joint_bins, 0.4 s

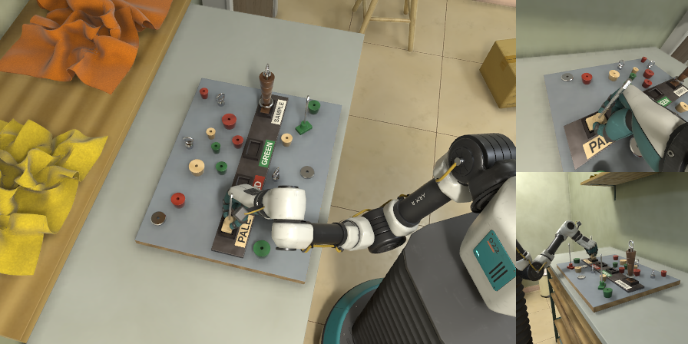R joints 21 4 110 -27 -96 75, 506 -337 75, 40 9 -91, 22 -98 0, 10, tips 15 30 124, 15 63 125, 7 45 63, -10 42 56, -22 42 51. Torso joints 317. Base. Camera 588 179 1162, -15 -49 -86, -96 28 0

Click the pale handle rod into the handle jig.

128 128 128 128 128 128 0 128 128 128 128 128 128 128 126 137 128 126 136 128 126 135 128 128 128 128
